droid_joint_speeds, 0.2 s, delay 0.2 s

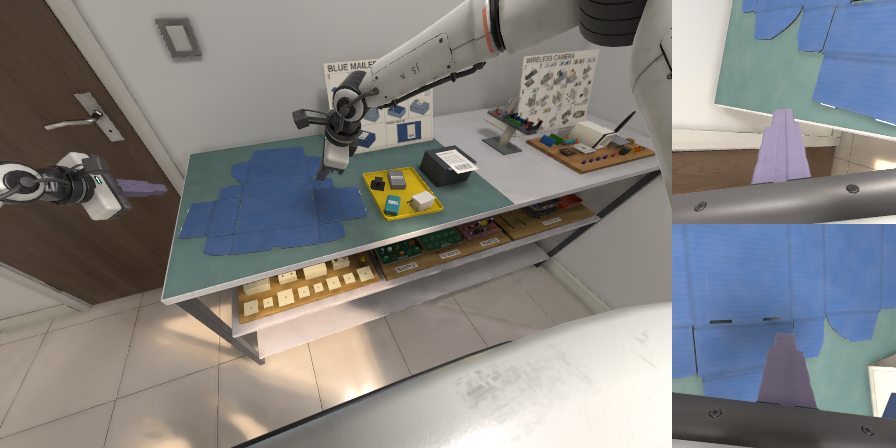R joints 123 16 -147 83 -58 31 -27, 639 -135 952, 43 16 -89, 88 -31 37, 0. L joints 84 49 -93 71 -85 34 -61, 721 286 941, 67 -33 -66, -74 -32 -59, 0. Torso joints 358. Base. Head -17 49. Camera 145 -23 1324, 63 -20 -75, -30 -95 0

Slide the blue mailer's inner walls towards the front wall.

[-0.28, 0.03, 0.01, -0.21, -0.79, 0.06, 0.23, 1.00, 0.11, -0.63, -0.23, -0.47, -0.30, 0.32, -0.10, 1.00, -0.001, 0.000, 0.000, 0.00, 0.00, 0.00]
